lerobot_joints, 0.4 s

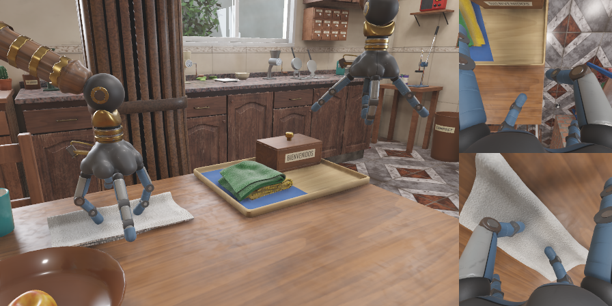R joints 58 53 -134 97 41 -61 -21, 446 -201 24, 0 0 -100, 1 100 0, 67, tips 0 -44 179, 146 0 157, 0 43 179, -146 0 158. L joints 73 77 -121 96 71 -62 -13, 572 484 213, 1 -1 -100, -71 70 -1, 65, tips 0 43 179, 146 0 157, 0 -42 179, -144 0 159. Torso joints 609. Base. Camera 1168 -297 389, -83 46 -30, 48 87 0
{"right_j1.pos": 57.6, "right_j2.pos": 53.1, "right_j3.pos": -134.3, "right_j4.pos": 96.8, "right_j5.pos": 40.5, "right_j6.pos": -61.0, "right_j7.pos": -20.9, "right_grip.pos": 34, "right_thumb_x.pos": 0.0, "right_thumb_y.pos": -43.7, "right_thumb_z.pos": 178.9, "right_index_x.pos": 146.1, "right_index_y.pos": 0.1, "right_index_z.pos": 157.5, "right_middle_x.pos": 0.3, "right_middle_y.pos": 43.1, "right_middle_z.pos": 178.8, "right_ring_x.pos": -145.7, "right_ring_y.pos": 0.0, "right_ring_z.pos": 157.7, "left_j1.pos": 72.9, "left_j2.pos": 76.6, "left_j3.pos": -120.5, "left_j4.pos": 96.4, "left_j5.pos": 71.1, "left_j6.pos": -61.7, "left_j7.pos": -12.5, "left_grip.pos": 33, "left_thumb_x.pos": 0.0, "left_thumb_y.pos": 42.5, "left_thumb_z.pos": 178.9, "left_index_x.pos": 146.0, "left_index_y.pos": 0.2, "left_index_z.pos": 157.4, "left_middle_x.pos": 0.3, "left_middle_y.pos": -42.3, "left_middle_z.pos": 178.8, "left_ring_x.pos": -144.0, "left_ring_y.pos": 0.0, "left_ring_z.pos": 159.4, "t1.pos": 608.5, "forward.pos": 0.0, "left.pos": 0.0, "turn_left.pos": 0.0}

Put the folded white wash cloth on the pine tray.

{"right_j1.pos": 57.4, "right_j2.pos": 53.0, "right_j3.pos": -134.3, "right_j4.pos": 96.4, "right_j5.pos": 40.5, "right_j6.pos": -60.8, "right_j7.pos": -21.0, "right_grip.pos": 27, "right_thumb_x.pos": 0.0, "right_thumb_y.pos": -35.5, "right_thumb_z.pos": 175.9, "right_index_x.pos": 139.1, "right_index_y.pos": 0.1, "right_index_z.pos": 163.5, "right_middle_x.pos": 0.2, "right_middle_y.pos": 33.4, "right_middle_z.pos": 175.4, "right_ring_x.pos": -137.6, "right_ring_y.pos": 0.0, "right_ring_z.pos": 163.7, "left_j1.pos": 72.8, "left_j2.pos": 76.6, "left_j3.pos": -120.5, "left_j4.pos": 96.4, "left_j5.pos": 71.1, "left_j6.pos": -61.7, "left_j7.pos": -12.5, "left_grip.pos": 33, "left_thumb_x.pos": 0.0, "left_thumb_y.pos": 42.6, "left_thumb_z.pos": 178.9, "left_index_x.pos": 145.8, "left_index_y.pos": 0.3, "left_index_z.pos": 157.4, "left_middle_x.pos": 0.3, "left_middle_y.pos": -42.4, "left_middle_z.pos": 178.7, "left_ring_x.pos": -146.5, "left_ring_y.pos": 0.0, "left_ring_z.pos": 157.0, "t1.pos": 608.4, "forward.pos": -0.2, "left.pos": 0.1, "turn_left.pos": 0.0}
